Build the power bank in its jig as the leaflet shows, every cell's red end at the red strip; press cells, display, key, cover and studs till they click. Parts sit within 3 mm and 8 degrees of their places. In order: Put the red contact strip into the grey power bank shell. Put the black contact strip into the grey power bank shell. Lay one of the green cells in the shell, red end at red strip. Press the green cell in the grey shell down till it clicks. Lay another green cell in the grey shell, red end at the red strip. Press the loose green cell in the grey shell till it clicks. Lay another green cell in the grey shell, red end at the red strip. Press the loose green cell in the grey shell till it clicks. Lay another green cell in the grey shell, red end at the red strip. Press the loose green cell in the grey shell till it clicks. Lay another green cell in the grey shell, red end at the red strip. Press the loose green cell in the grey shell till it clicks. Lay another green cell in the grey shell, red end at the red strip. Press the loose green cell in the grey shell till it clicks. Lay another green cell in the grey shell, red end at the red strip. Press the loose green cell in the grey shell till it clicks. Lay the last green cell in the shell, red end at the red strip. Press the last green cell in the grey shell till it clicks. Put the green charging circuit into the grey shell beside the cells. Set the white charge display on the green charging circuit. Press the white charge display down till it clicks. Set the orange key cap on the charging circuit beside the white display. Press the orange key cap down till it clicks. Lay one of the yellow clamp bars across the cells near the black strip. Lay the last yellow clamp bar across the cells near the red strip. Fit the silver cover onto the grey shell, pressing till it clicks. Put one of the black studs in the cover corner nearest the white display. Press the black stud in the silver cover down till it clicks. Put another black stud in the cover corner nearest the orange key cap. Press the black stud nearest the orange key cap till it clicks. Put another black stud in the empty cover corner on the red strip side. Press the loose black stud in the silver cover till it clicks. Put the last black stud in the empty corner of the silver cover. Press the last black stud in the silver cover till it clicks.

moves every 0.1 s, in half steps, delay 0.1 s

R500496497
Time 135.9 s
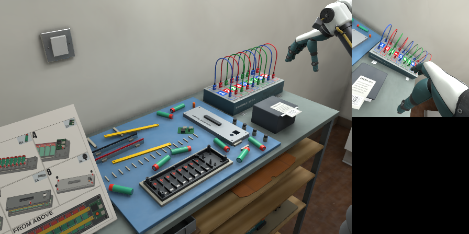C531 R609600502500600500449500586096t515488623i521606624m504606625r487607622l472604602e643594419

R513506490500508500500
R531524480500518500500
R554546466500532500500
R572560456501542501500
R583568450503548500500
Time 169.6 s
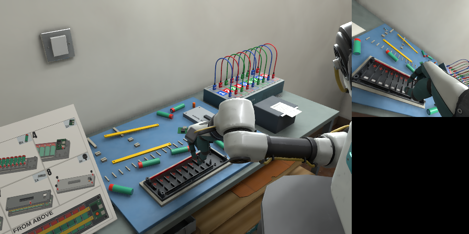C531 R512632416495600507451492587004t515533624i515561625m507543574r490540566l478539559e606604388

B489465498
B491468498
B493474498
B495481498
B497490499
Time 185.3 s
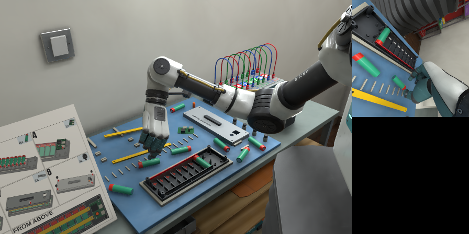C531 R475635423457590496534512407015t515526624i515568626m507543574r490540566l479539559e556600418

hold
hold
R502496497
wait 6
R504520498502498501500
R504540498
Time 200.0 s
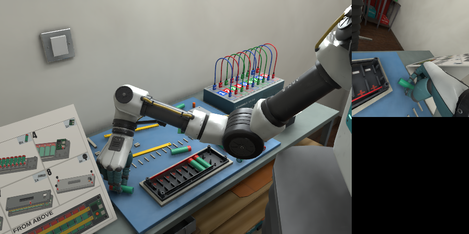C531 R458643396496599488472487405005t515531624i516559625m507544564r490541557l479540552e536603396

R502464497m500501498r500501499l500501499
R510454500504504498500
R528454506506510495500
R552456515512518491500r499502499l500501500
R576462523517528488500
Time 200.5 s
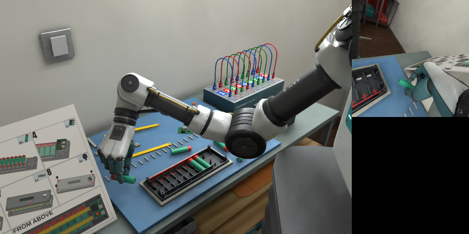C531 R463634398498600492465492406006t515531624i516559625m507545563r490542556l478541551e541605398

R592468528522534484500
R598478530523536483500
R600486531523536483500
R600494531523536483500
R600504531525536481500
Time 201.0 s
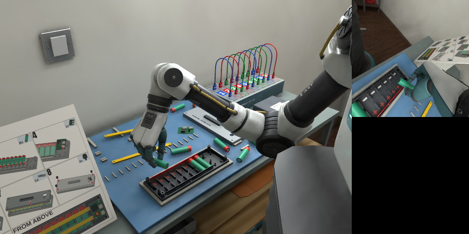C531 R487630407512599511440516422006t515531624i516559625m507545563r490543556l478542551e564610406

R597514531523536483500
R583524526519532485500
R561528519516522489500
R533524510509512492500
hold
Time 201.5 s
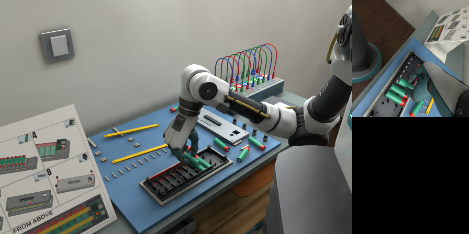C531 R506635414526594521426534441006t515531624i516559625m507545563r490543556l478542551e581609409

R501502498
hold
hold
hold
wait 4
R497498498
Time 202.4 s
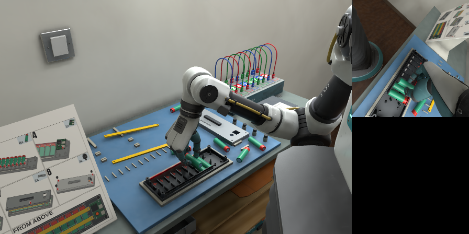C531 R506636414527594521427534441006t515531624i516559625m507545563r490543556l478542551e582610409

hold
hold
hold
R496508495503502502500
R496518492503504502500
R496524492503504502500
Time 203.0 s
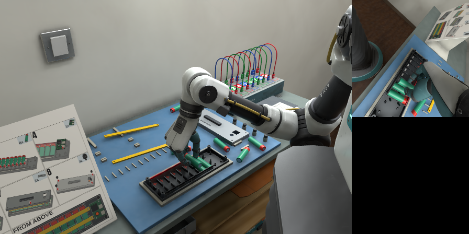C531 R505637414526594521426534442006t515531624i516559625m507545563r490543556l478542551e581611406

R499520494
R500516497
R498510499
R498504499
hold
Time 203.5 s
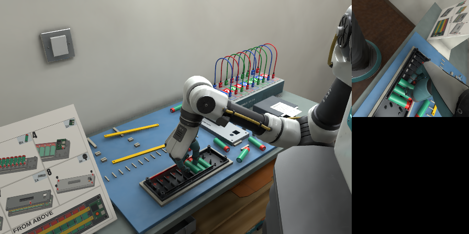C531 R505642413526594522425534443006t515531624i516558625m507545563r490543556l478542551e582613403

hold
Rt501505499i501496499
Rt500501500i500500501
Rt500498500i500502500
Rt500497500i499504500
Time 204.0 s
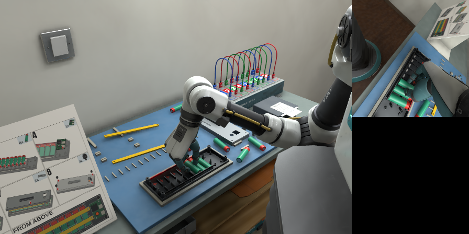C531 R505641413526594522425534444008t515528625i516558625m507545563r490543556l478542551e582613403

hold
Rt500500499
Rt500501500i499505501
Rt500501500
R498490499i499506501
R498476499
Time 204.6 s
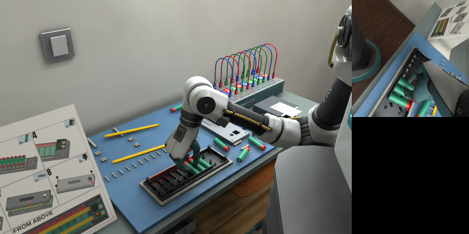C531 R505641413526594522425534444010t515528624i515562625m507545563r490543556l478542551e582612403

R503468502i500504500m500499503r500499502l500499502
R511474509i500501500m500500504r500499504l501498503
R519486512m500497505r501497504l501498506
R519496512m500499507r500499505l500500504
R514506508r500500504l500500503
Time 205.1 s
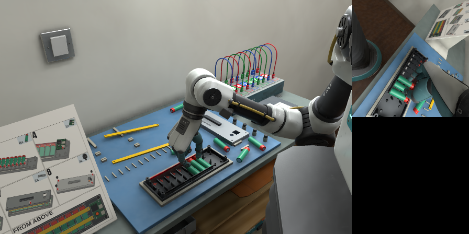C531 R509637416526594522425534444011t515528624i515566626m507542570r490540562l478540557e586608412

R506514502r500500504l500500502
R501524498m499500502r500500502
R498528496m499500502r500500502l501500501
R501530498i500504501m500501502l501500501
R506526502i499508502m500501501
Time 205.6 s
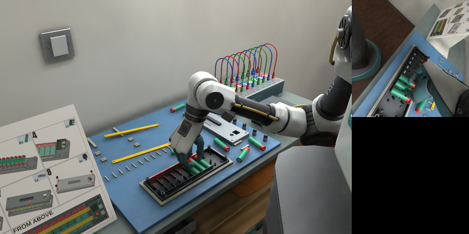C531 R507640415524595522424532443007t515528624i516556622m506543574r490541565l479540559e587608410

Ri498513503l500499501
Ri498516504
R512520504i498518505
R512516504i497520506
R510498503i497521506
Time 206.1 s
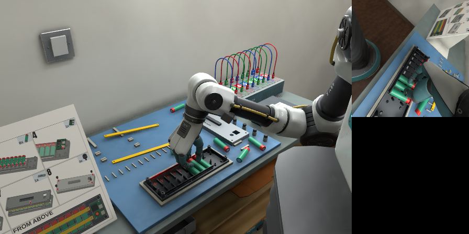C531 R507640415524595522424532443007t515528624i516557622m506544574r490541566l478539560e587608411

R510480503i497523505
R506474502i497521503
R499470502501502498500t500497500i498519501
R487468517504512501500i500498499
R473468542509526504500t500498500i501489499
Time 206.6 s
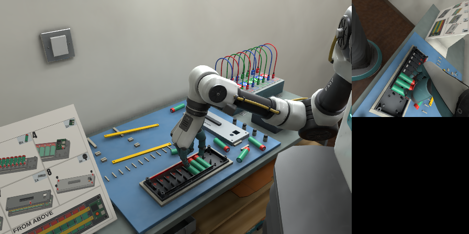C531 R508633419526594522422534448019t515526624i514578627m506544574r490541566l478539560e587605416

R462466572511540509500i501488498
R457462593510548510500i501493499
R454466606507550510500
R458476611503548510500
R464488613498548509500i500499500
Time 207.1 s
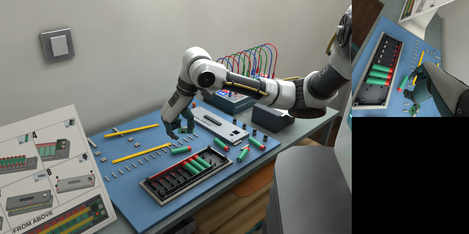C531 R498627440527595517407530481015t515526624i515569625m506543574r490541566l478539560e583594430

R471496616493548510500
R478504617491548511500
R486508620492548514500
R493512621493552515500
R500512621498554516500
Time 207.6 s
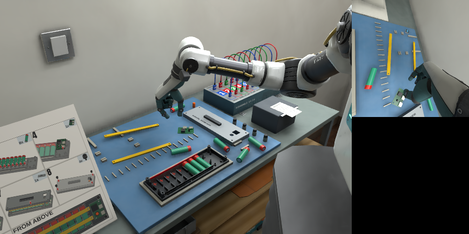C531 R493628469522598500404521519015t515526624i515568625m506543574r490541566l478539560e581585438

R507514619502554517500
R512516615505554519500
R519518613508556519500
R524518609511554519500
R525514589511544516500
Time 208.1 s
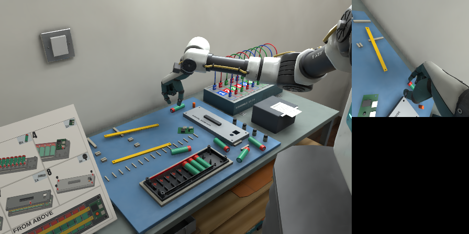C531 R496633501504600497424505565015t515526624i515568625m506543574r490541566l478539560e579583439

R519510560510530510500
R511504529506516505500
hold
hold
R501498496
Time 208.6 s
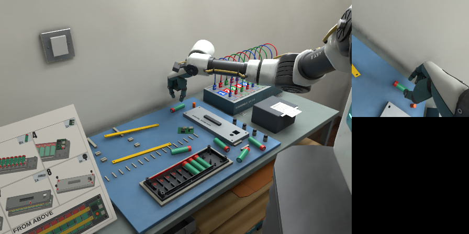C531 R497634507500600500431500572015t515526624i515568625m506543574r490541566l478539560e578583439

hold
hold
hold
hold
R502496497
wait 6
R499518494500504500500
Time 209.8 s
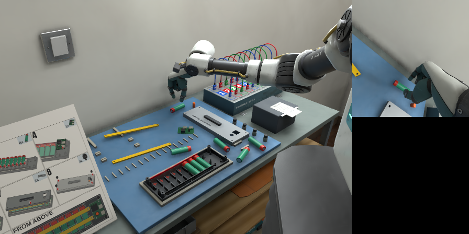C531 R498634507500600500431500572015t515526624i515568625m506543574r490541566l478539560e578583439

R499538494500508500500
R499544494
R501532496
R501520496
R501512498t500504500i500495500
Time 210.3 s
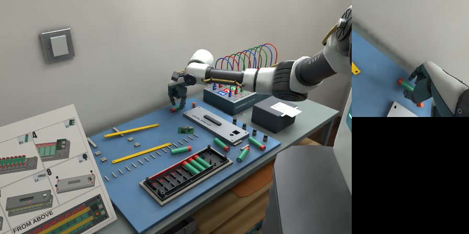C531 R498643506500600500433500575015t515526624i515568625m506543574r490541566l478539560e575588435

hold
Rt500504500i500495500
R501498496t500504500i500494500
hold
Rt500503500i501494500
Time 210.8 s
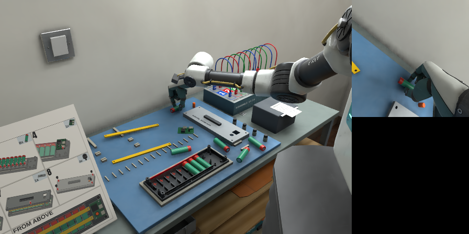C531 R497644507500600500433500575006t515531624i515561626m506543574r490541566l478539560e575588435

Rt500503499i501496498
Rt501507498i502492497m500500497r500500498l501501498
Rt501510497i502490496r500500497
Ri501491497m500500497r500500497l501500497
Ri501491497m500500497r500500497l501500497
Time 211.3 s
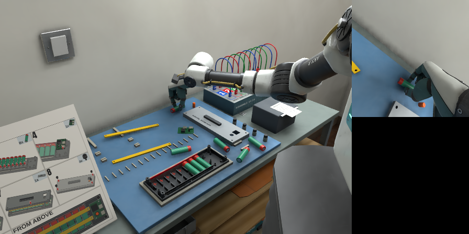C531 R498644507500600500433500575005t515532624i516559625m506544571r490541563l479540557e575588435

Rm500500497r500500497
Rm500500497r500500497l500500498
Rm500500497r500500497l500500498
R500492497
R500484497m500500497r500501497l500501498
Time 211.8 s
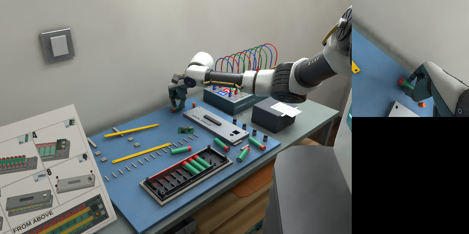C531 R497644506500600500433500575005t515532624i516559625m506544566r490540559l479540553e575588435

R501460498
R501426498m500500497l500501498
R501422498
R501450496t501510497m500501498r499501499l500501499
hold
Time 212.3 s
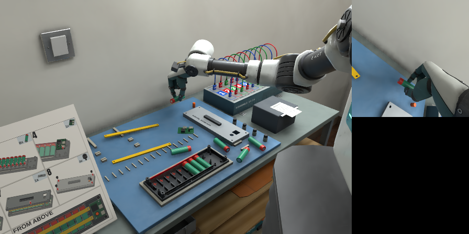C531 R498632506500600500433500575005t515532624i516559625m506545563r490542556l478541551e579583440

hold
hold
B500503497
B499511489
B498522477
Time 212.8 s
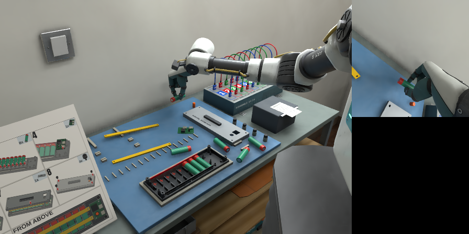C531 R501633506500600499435501576005t515532624i516560625m506545562r490542556l478542551e580582438

B498534464
B498545453
B498552446
B498558440
B498562435
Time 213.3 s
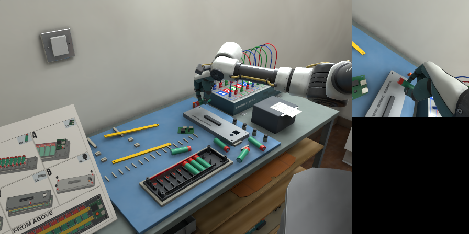C531 R528631491500600500449500586005t515532624i516560625m506545562r490542556l478542551e595582411

R501502503500502500500 B499564432
B499562434
B498559438
B498554443
B498546452
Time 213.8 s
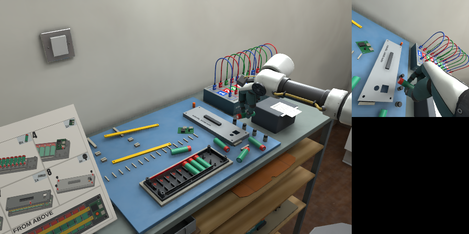C531 R561632465500600500472500596005t515532624i516560625m506545562r490542556l478542551e607583371

B498536461
B499526472
B499514484
hold
Rt502510497r500501500
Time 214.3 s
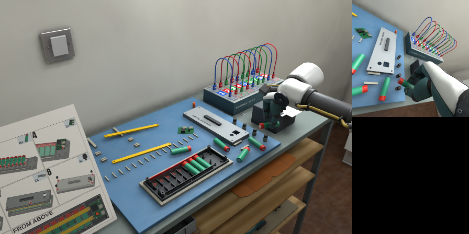C531 R572632454500600500480500598005t515532624i516560625m506545562r490542556l478542551e609583355

hold
hold
hold
hold
hold
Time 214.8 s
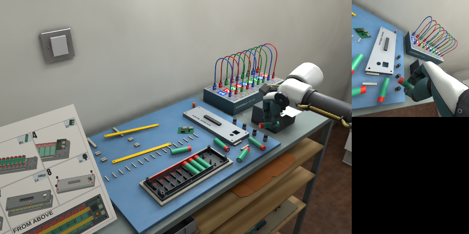C531 R572632454500600500480500598005t516532624i516560625m506545562r490543556l478542551e609583356

hold
hold
hold
hold
R476484483504510499500
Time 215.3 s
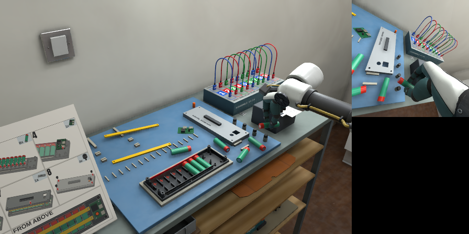C531 R572632454500600500480500598005t516532624i516560625m506545562r490543556l478542551e609583356

R452474465506520497500
R422474447511532495500
R403478437513540496500
R392484433515544496500
R388490431515546496500
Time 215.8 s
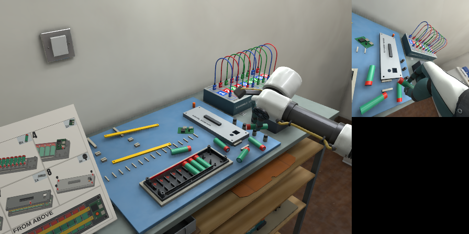C531 R554627443504600509507491599005t516532624i516560625m506545562r490543556l478542551e596596349

R388496431513546494500
R390498431513546494500
R390502431513546494500
R390506431515546494500
R390510431515546494500
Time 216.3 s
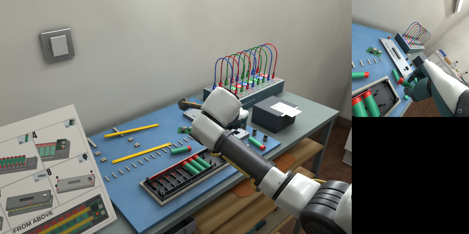C531 R525628425514597518547478585005t516532624i516560625m506545562r490543556l478542551e557608334

R390514431515546494500
R392518431515546494500
R398522434513542494500
R420524449511534495500
R444522464508524497500
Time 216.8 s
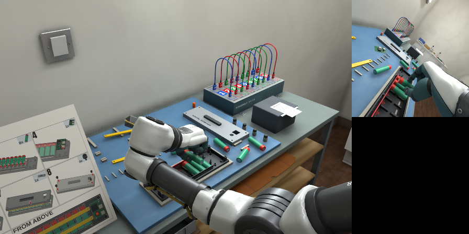C531 R502634410526594521571466562005t516532624i516560625m506545562r490543556l478542551e529598327

R474514480
R491504491
hold
hold
hold
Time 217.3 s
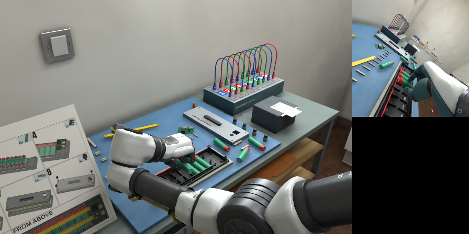C531 R500636409527594522573466559005t516532624i516560625m506545562r490543556l478542551e525595327

hold
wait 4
R503496496
hold
R502496498
hold
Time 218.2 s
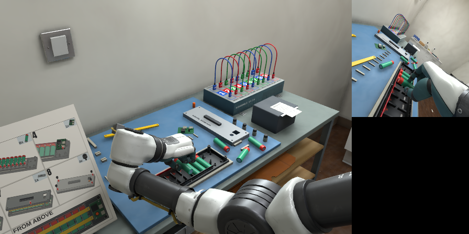C531 R500636409527594522573466559005t516532624i516560625m506545562r490543556l478542551e526596327

hold
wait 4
R506494501500502500500
R510496503
R508506503500502500500
R504516499
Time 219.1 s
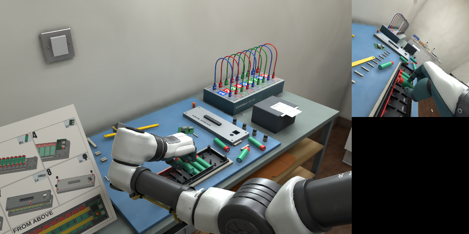C531 R501636410527594521573466559005t516532624i516560625m506545562r490543556l478542551e526596328

R501518496
R501516496
R498512498
R500508498
hold
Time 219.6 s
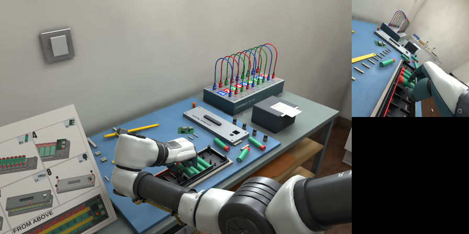C531 R501641410527594521574466558005t516532624i516560625m506545562r490543556l478542551e526595328

R501498496
hold
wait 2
Rt500508498i500494499
Rt500503499i500498499
Rt500499500i500501500
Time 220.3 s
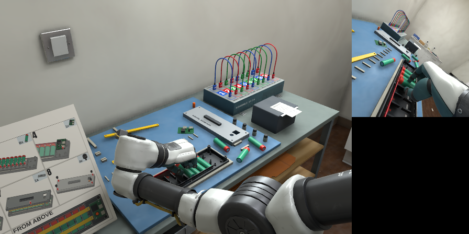C531 R501641410527594521574466559006t516532624i515561626m507545562r490543556l478542551e526595328

Rt500496500i500503499
Ri500503500
Rt500498500i500503500m500500502r500499502l500499501
Ri500502500m500499507r500499504l501497503
R500484498t499499500m500499505l501498505
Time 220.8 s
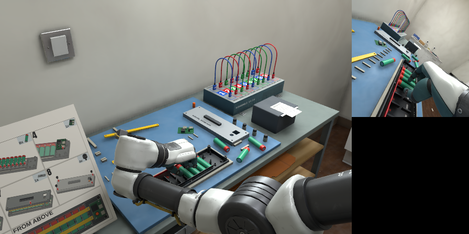C531 R501641410527594521574466559011t516529624i516564625m507545563r490542557l478541552e526595328

R502474498i499501500m500499507r500499506l500499503
R508474503m500500505l500500502
R515482508m500500505r500499504l500500502
R517490512r500500502
R515498510r500500502l501500502
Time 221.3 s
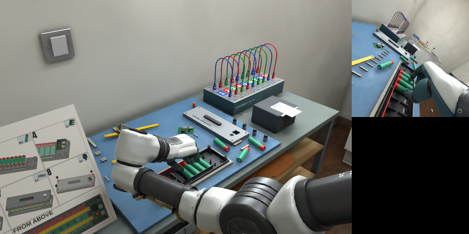C531 R503637412527594521574466559012t515528624i515566625m507543573r490541565l478539557e528596329

R509510505l501500502
R504518501
R500524498l500500501
R501530496l500500501
R502530498498500498500t501496502
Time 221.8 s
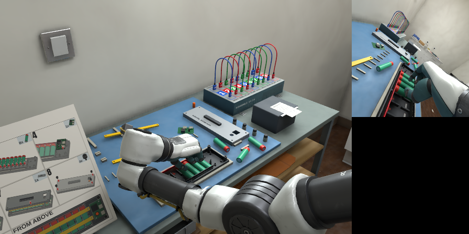C531 R504639413526594522574466558007t514532622i515566625m507543573r490541566l479539559e528595330

Rt502493503
Rt502489504
Rt502487504
Rt503485504
R510514499t504484504
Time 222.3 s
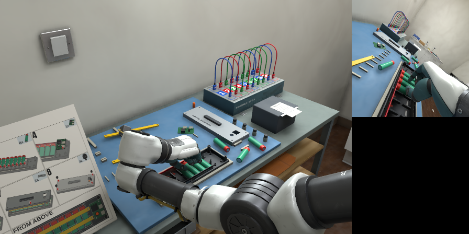C531 R503639412526594522574466558004t513535622i515566625m507543573r490541566l478539560e527595330

R510492499t504483504
R508478501t503482504
R502472500
R506468499500492498500t499497500i500502500
R518466500496478499500t498506498
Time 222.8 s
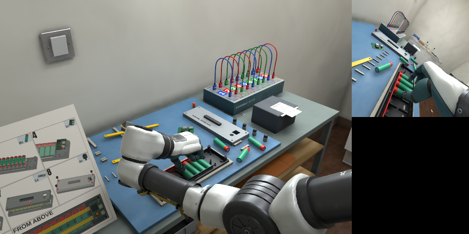C531 R505636413527594520573466559022t517517627i515566625m507543573r490541566l478539560e529597329

R535472507492460501500t498508498
R548476516488446500500m500500501
R556480519486436500500
R556484521486432500500
R556486519488432498500
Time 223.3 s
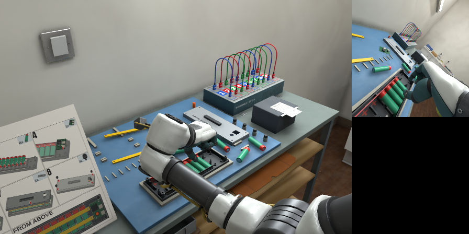C531 R514631417518596521544473586015t515525625i515567625m507544574r490541566l478539560e548609325

R554488519488434498500
R556490520486432500500
R556494521486432500500
R556496521486432500500
R554498521486432500500
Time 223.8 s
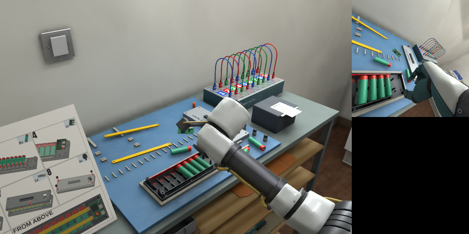C531 R528629423508598517488484598015t515525625i515568625m507544574r490541566l478539560e580610333

R552500519484432500500
R552504519484434500500
R554508521484434500500
R553514523484434502500
R548516520486442502500
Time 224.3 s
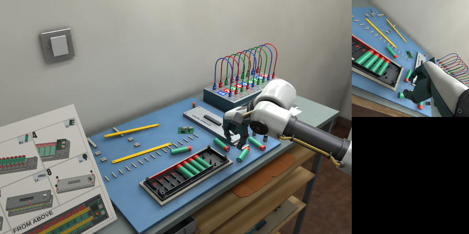C531 R541631428502600507436496577015t515525625i515568625m507544574r490541566l478539560e611589348

R536514517490456503500
R523510509494474501500
R510504503
hold
R498498498500500500500
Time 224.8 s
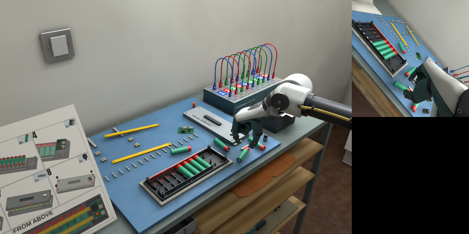C531 R547634431500600500418500557015t515525625i515568625m507544574r490541566l478539560e614582352

hold
hold
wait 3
R496498497
hold
hold
